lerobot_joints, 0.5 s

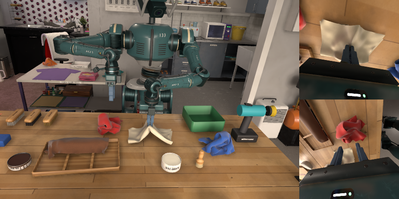R joints 87 54 -91 123 77 -85 -20, 408 -197 164, 18 0 -98, -98 0 -18, 40. L joints 65 8 -76 73 64 -92 62, 493 -2 62, 0 0 -100, -2 100 0, 3. Torso joints 496. Base. Camera 1352 -60 604, -90 5 -43, 3 100 6
{"right_j1.pos": 86.5, "right_j2.pos": 54.5, "right_j3.pos": -90.6, "right_j4.pos": 123.5, "right_j5.pos": 76.9, "right_j6.pos": -84.8, "right_j7.pos": -20.3, "right_grip.pos": 36, "left_j1.pos": 65.5, "left_j2.pos": 8.0, "left_j3.pos": -75.8, "left_j4.pos": 72.9, "left_j5.pos": 63.8, "left_j6.pos": -92.1, "left_j7.pos": 62.3, "left_grip.pos": 3, "t1.pos": 496.5, "forward.pos": 0.0, "left.pos": 0.0, "turn_left.pos": 0.0}

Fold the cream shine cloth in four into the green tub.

{"right_j1.pos": 86.5, "right_j2.pos": 54.5, "right_j3.pos": -90.6, "right_j4.pos": 123.5, "right_j5.pos": 76.8, "right_j6.pos": -84.8, "right_j7.pos": -20.3, "right_grip.pos": 36, "left_j1.pos": 67.5, "left_j2.pos": 8.5, "left_j3.pos": -74.0, "left_j4.pos": 75.4, "left_j5.pos": 65.4, "left_j6.pos": -95.6, "left_j7.pos": 63.4, "left_grip.pos": 4, "t1.pos": 496.5, "forward.pos": 0.0, "left.pos": -0.3, "turn_left.pos": 0.0}
